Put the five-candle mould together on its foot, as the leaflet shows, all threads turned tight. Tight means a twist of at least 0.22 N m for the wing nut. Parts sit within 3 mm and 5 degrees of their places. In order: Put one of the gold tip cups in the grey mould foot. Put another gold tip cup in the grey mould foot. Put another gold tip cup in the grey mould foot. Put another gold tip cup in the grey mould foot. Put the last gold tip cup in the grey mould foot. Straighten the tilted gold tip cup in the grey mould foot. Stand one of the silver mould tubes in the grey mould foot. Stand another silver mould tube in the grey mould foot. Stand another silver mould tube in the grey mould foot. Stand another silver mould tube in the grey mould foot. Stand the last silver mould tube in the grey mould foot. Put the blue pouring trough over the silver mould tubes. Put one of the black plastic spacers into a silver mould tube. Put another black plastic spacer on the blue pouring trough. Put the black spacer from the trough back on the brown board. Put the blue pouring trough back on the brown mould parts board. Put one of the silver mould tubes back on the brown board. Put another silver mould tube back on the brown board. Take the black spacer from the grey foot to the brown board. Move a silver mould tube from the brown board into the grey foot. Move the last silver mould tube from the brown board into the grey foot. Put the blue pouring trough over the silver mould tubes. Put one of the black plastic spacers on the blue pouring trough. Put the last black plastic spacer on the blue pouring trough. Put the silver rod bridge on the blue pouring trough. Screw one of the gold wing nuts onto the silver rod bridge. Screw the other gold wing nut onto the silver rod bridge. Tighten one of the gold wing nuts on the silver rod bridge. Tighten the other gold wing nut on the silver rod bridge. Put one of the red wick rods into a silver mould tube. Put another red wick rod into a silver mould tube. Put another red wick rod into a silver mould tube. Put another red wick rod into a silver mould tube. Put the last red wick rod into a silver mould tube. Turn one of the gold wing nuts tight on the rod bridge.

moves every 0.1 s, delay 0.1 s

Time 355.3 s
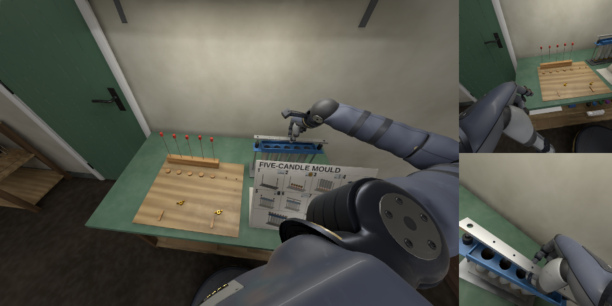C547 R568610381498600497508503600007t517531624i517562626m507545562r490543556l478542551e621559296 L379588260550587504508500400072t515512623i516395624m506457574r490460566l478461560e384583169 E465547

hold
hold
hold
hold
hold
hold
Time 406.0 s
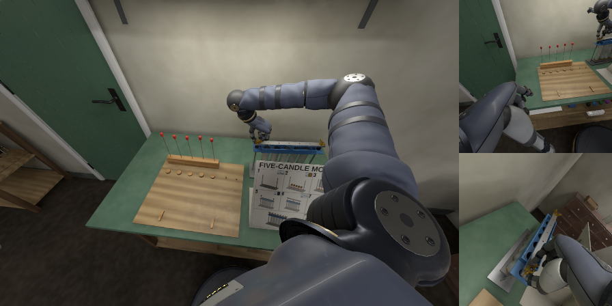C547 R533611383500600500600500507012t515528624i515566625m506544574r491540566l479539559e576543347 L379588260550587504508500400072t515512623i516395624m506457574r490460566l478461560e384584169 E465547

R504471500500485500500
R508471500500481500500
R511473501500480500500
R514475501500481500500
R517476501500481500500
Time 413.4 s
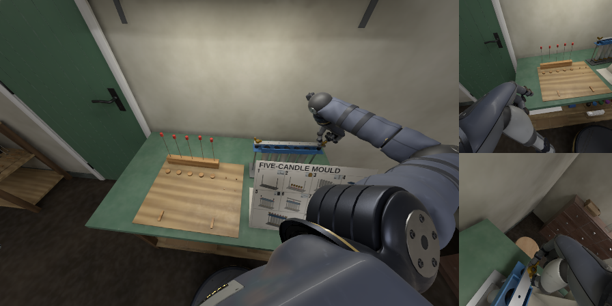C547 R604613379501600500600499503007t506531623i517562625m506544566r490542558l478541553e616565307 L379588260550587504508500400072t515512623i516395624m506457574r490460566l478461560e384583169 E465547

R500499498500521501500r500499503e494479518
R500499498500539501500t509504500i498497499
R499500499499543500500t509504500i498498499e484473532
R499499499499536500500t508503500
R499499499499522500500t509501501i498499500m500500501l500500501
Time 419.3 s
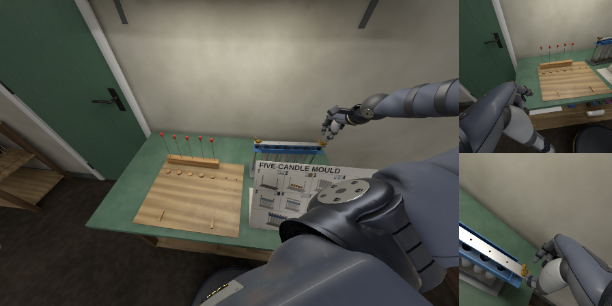C547 R602603379500600500503500600013t515527624i515566625m506543574r490540566l478539559e613510289 L379589260550587504508500400072t515512623i516395624m506457574r490460566l478461560e385583169 E465547

R479480502500482500500
R476480503500481500500
R475480503500481500500
R474481503500481500500
R473482503500481500500
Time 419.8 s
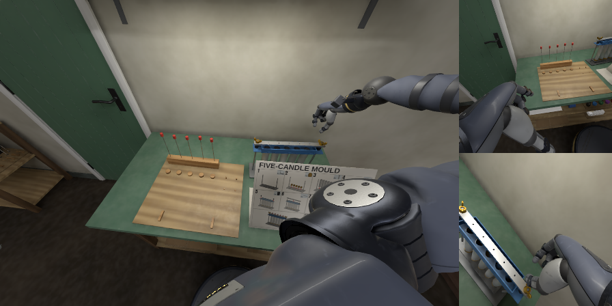C547 R590593380500600500471500596013t515527624i515566625m506543574r490540566l478539559e617518285 L379589260550587504508500400072t515512623i516395624m506457574r490460566l478461560e384583169 E465547

R472484503500481500500
R472486502500481500500
R471487502500481500500
R470489502500481500500
R470491502499481500500
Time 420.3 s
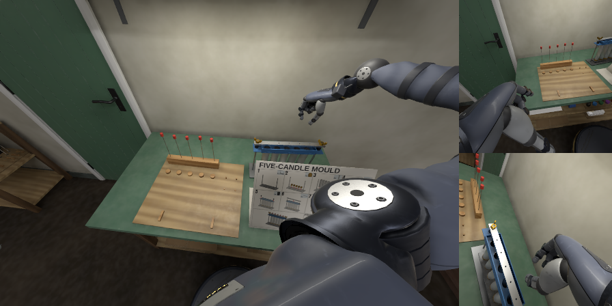C547 R575585382500600500439500579013t515527624i515566625m506543574r490540566l478539559e620527290 L379588260550587504508500400072t515512623i516395624m506457574r490460566l478461560e384583169 E465547

R469493502499481500500
R469496502500482500500
R468499502500482501500
R468501501500481501500
R468505501500481500500e491513525
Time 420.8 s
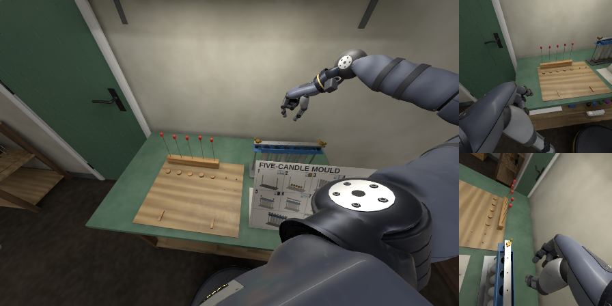C547 R558582383500600500416500554013t515527624i515566625m506543574r490540566l478539559e618535302 L379589260550587504508500400072t515512623i516395624m506457574r490460566l478461560e385583169 E465547

R469509501500481500500e490515525
R471513500500481500500
R473515500500481500500
R475519500500482500500
R478523500500482500500
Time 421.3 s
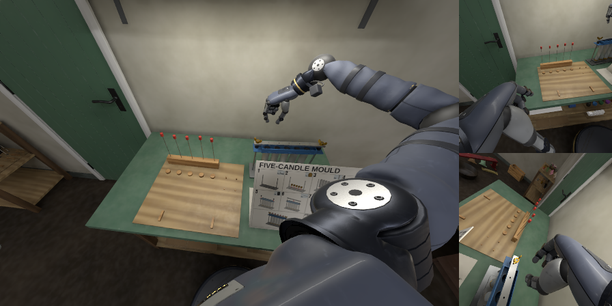C547 R542589383500600500402500521013t515527624i515566625m506543574r490540566l478539559e612544316 L379588260550587504508500400072t515512623i516395624m506457574r490460566l478461560e385583169 E465547

R481525500500481500500
R484527500500481500500
R487529500500482500500
R492530499500482500500
R495529499500484500500
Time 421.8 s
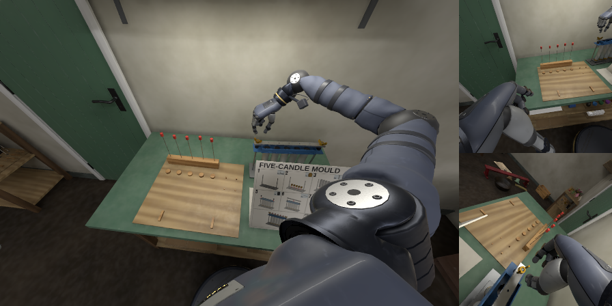C547 R533603383500600500401500487013t515527624i515566625m506543574r490540566l478539559e605555326 L379588260550587504508500400072t515512623i516395624m506457574r490460566l478461560e385583169 E465547

R498527500500491500500
R500522500500497500500
R500512500
R500503499
hold
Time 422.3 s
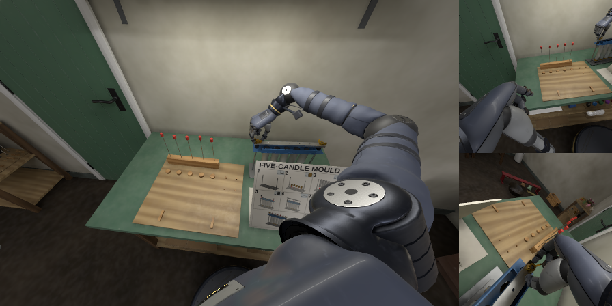C547 R533613383500600500403500475013t515527624i515566625m506543574r490540566l478539559e601561330 L379588260550587504508500400072t515512623i516395624m506457574r490460566l478461560e384583169 E465547

hold
Rt500502500i500499500
R500501500t501507498i501494498m500500499r500500499
Rt501514497i502487497m500500497r500500497l501500497
Rt501517495i502484495
Rt501513496m500500497r500500497
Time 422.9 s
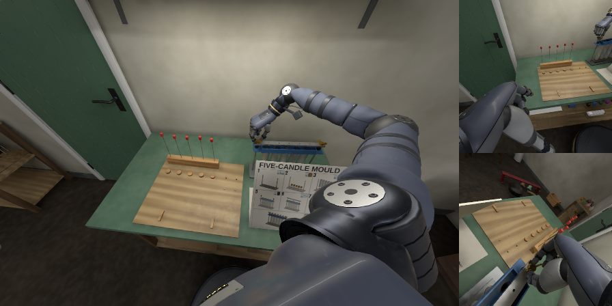C547 R533614383500600500403500475003t516534623i516561624m506543572r490540564l479539558e601561329 L379588260550587504508500400072t515512623i516395624m506457574r490460566l478461560e384583169 E465547

Rt501511497m500500497r500500497l501501497
R500500500500508500500t500505499i500495499m500500497
R500500500500529500500t500503499i500497499m500500497r500500497
R501500500500544500500t500502500i500498500m500500497r500501497l500500498
R501500499500545500500t500496501i499504501m500500497r500501498l500501498
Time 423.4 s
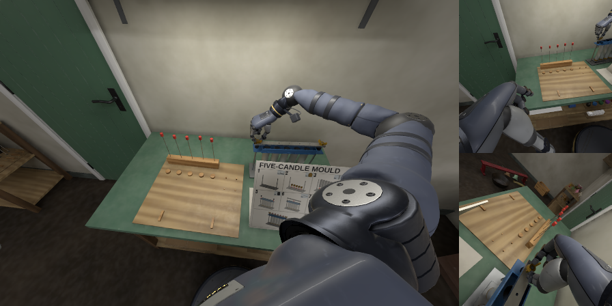C547 R533614383500600499400500502004t514533623i516561624m506544568r490540560l479540554e604557326 L379589260550587504508500400072t515512623i516395624m506457574r490460566l478461560e385583169 E465547

R501500501501541500500t503497501i499503501m500500501r500501501l500500501
R501501502501538500500t505499500i499501500m500500503r500501503l500500503
R501501503500537501500t508500501m500500504r500500504l500499504
R502500503500536501500m500500504
R503500503501536500500i498502501r500500502
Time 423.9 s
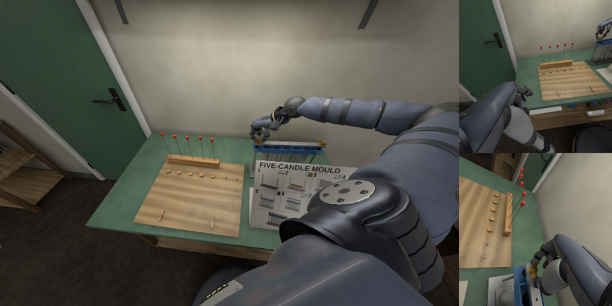C547 R532614383500600499425501566006t500530622i518559624m506543569r490541562l479540556e611547319 L380589260550587504508500400072t515512623i516395624m506457574r490460566l478461560e385583170 E465547

R503500503501536499500t516501502
R503500503501533500500i497503501
R504500503501521500500l500500501
Rm500500501r500500501
R507501505500504499500t506501500i499502500m500500503r500499503l500500502
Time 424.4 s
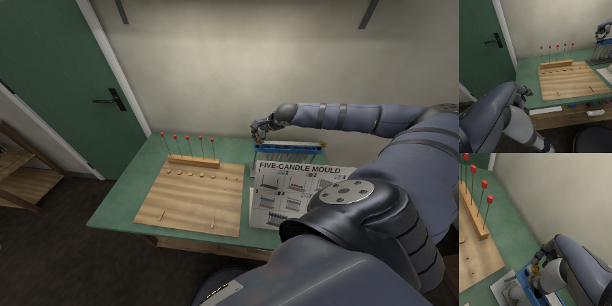C547 R532614382499600500462500593007t512530624i517561625m506543572r490541563l478539558e611548320 L380589260550587504508500400072t515512623i516395624m506457574r490460566l478461560e385583170 E465547

Ri498503500m500500502r500500502
R507500504i498504500m500500502
R504500503500500499500i497505501
R501500502500499499500i497505501
R499500501500498499500i497505501
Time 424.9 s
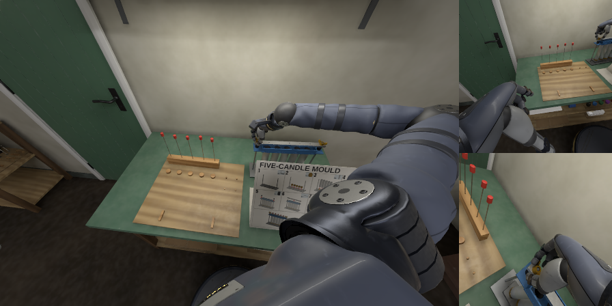C547 R531614382499600500462500593008t515530624i516562625m506543574r490541566l478539559e610549321 L380589260550587504508500400072t515512623i516395624m506457574r490460566l478461560e385583170 E465547

R498500500500498499500i497505501
hold
hold
hold
R500500501
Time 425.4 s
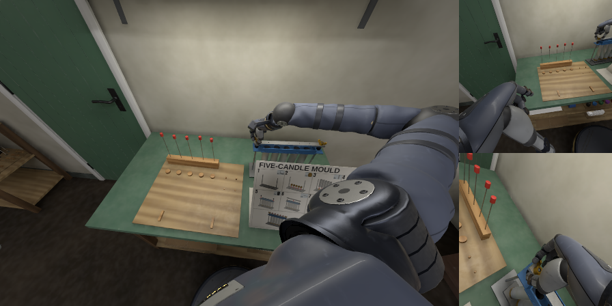C547 R529614381500600500460500592009t515530624i515565626m506543575r490541566l478539559e609550321 L379589260550587504508500400072t515512623i516395624m506457574r490460566l478461560e385583169 E465547

Ri498501499
hold
R501497500500499500500t500497500i499503499
R501486500i498503500
R502474501501497500500
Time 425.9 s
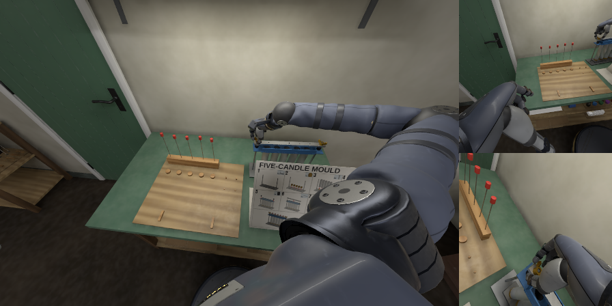C547 R530613381500600500459501591012t515529624i515567625m506543575r490541566l478539559e609550321 L379588260550587504508500400072t515512623i516395624m506457574r490460566l478461560e385583169 E465547

R506465503500492500500
R513462505500487500500i500499500e508485487
R523463509500484500500i501498500e510482482
R533468511500483500500e510481480
R541473512500482500500e510483479
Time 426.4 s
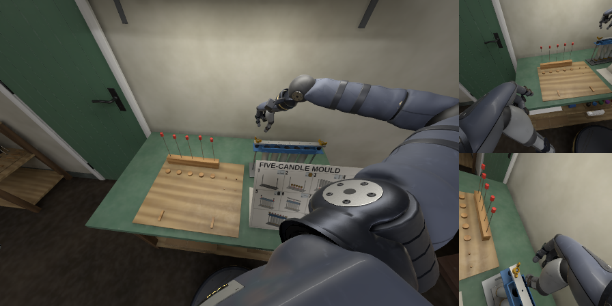C547 R537594384500600500442500582013t515527624i515568626m506543575r490541566l478539559e613542315 L379588260550587504508500400072t515512623i516395624m506457574r490460566l478461560e385583169 E465547

R546479511500482500500e509489481
R550487508500481500500
R552493505499481500500
R552498502499481500500
R552503499500481500500
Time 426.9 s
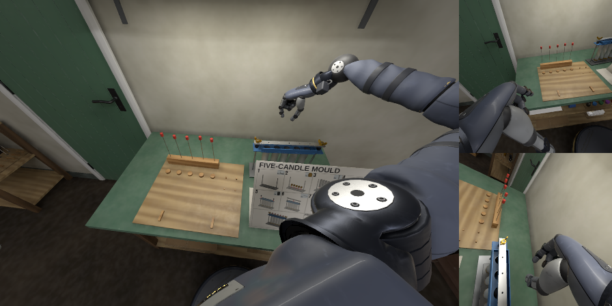C547 R562586388500600500418500558013t515527624i515567626m506543575r490541566l478539559e617537306 L379588260550587504508500400072t515512623i516395624m506457574r490460566l478461560e384583169 E465547

R551508495500481500500
R550512492500481499500
R548517489500481499500
R546522488500482499500
R542528487500482499500
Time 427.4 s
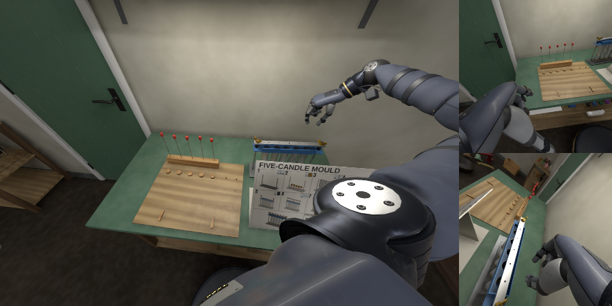C547 R589592384500600500404499527013t515527624i515567626m506543575r490541566l478539559e618539303 L379588260550587504508500400072t515512623i516395624m506457574r490460566l478461560e384583169 E465547

R536532487500482499500
R525533490500484499500
R515531494499488499500
R507529497499493499500
R502524499
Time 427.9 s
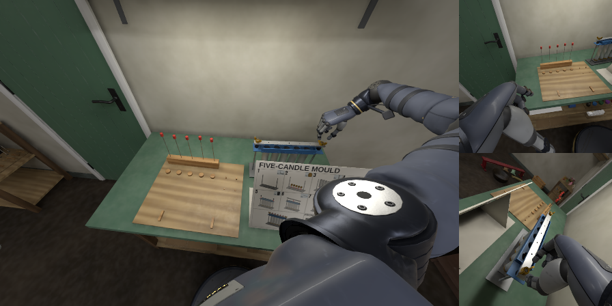C547 R603609379500600500400500500013t515527624i515567626m506543575r490541566l478539559e617543307 L379588260550587504508500400072t515512623i516395624m506457574r490460566l478461560e384583169 E465547

R500513500
R500503500500500500500
hold
Ri499500500
Ri500499500
Rt500506499i500493498m500500499
Rt501513497i502486496m500500497r500500497l501500498
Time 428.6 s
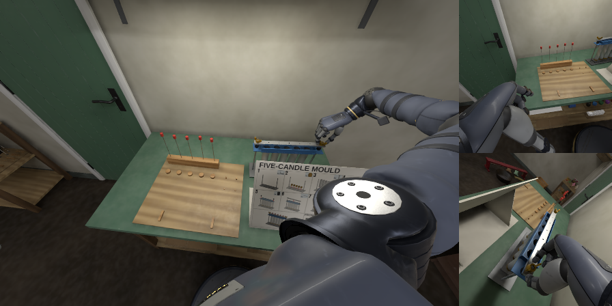C547 R604613379500600500400500499013t515527624i515567626m506543575r490541566l478539559e616544309 L379588260550587504508500400072t515512623i516395624m506457574r490460566l478461560e385583169 E465547

Rt502520494i503480493
Rt501514495i502485495m500500497l501501497
Rt500507498i501491497m500500497r500500497
R500499499500504500500t500506499i501492498m500500497l500500498
R500499499500515500500t500504499i501493498m500500497r499500497l500500498
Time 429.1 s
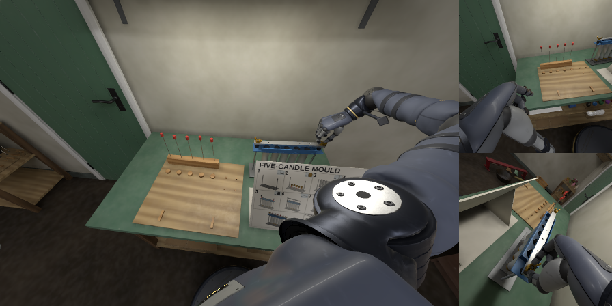C547 R604613379500600500400500500003t515534623i516560624m507543570r491541562l479540556e616544309 L379588260550587504508500400072t515512623i516395624m506457574r490460566l478461560e385583169 E465547

R501500499500525500500t501504499i501495499m500500497r499500497l500500498
R501500499501530500500t501502499i501497499m500500497l500501498
R501500500501530500500t502500500i500499500m500500497r500501498l500501498
R501500501500525500500t504501500m500501498
R501500502500521500500t504501500i499498500m500501500r500501500e504493485
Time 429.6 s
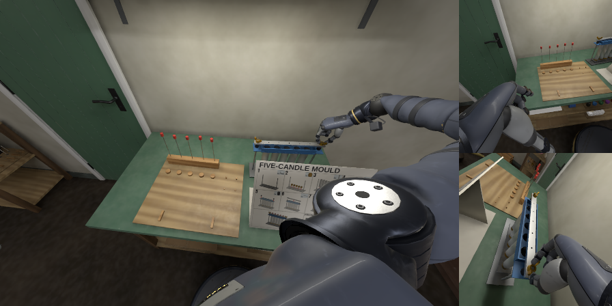C547 R603613379500600500410501544004t511533623i517561624m507544565r490541558l478541553e620538300 L379589260550587504508500400072t515512623i516395624m506457574r490460566l478461560e385583170 E465547

R501500502501520500500m500500501l501499501
R502500502501520500500t507501501i499500500m500500502r500500502
R503500503501520500500m500500502l500499502
R503500503501518500500t510501501i498502500m500500503r500500502l500500502
R503500503501512500500t511501501m500500503r500500502l500500502
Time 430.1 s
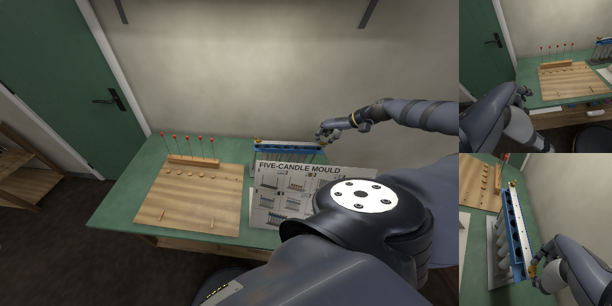C547 R603613379500600499429501571006t503531623i518559624m507544567r490541560l478540554e621534293 L380588260550587504508500400072t515512623i516395624m506457574r490460566l478461560e385583170 E465547

Ri497503501m500500503r500500503l501500502
Rl501499502
Rt513500502i497504501m500500502r500499502
R504500504501496500500t510501501i498504500l500500501
R504500504500475499500t510500501m500499502r500500502l500500501
R504500504500460499500t510499501i498505501m499500502r500500502l500500502
